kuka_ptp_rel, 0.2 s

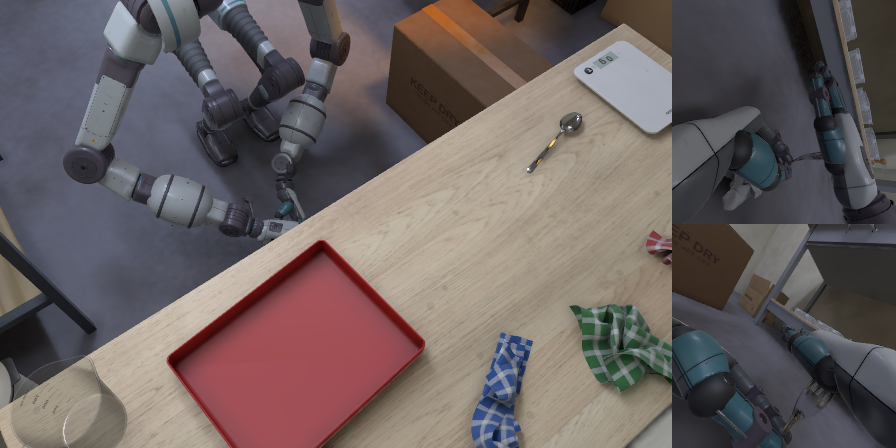R joints 48 44 -49 100 29 -2 1, 611 -98 109, 32 32 -89, 63 63 46, 36, tips 72 128 92, 37 177 119, 7 190 126. L joints 41 20 -59 88 96 25 35, 534 -146 110, 43 -90 -3, -75 -38 54, 0, tips 21 -48 152, 31 -65 154, 7 -66 153. Torso joints 18. Base. Camera 1401 -523 1790, -41 29 -87, 58 82 0

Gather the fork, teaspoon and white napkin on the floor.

R: GRIP(34.9)
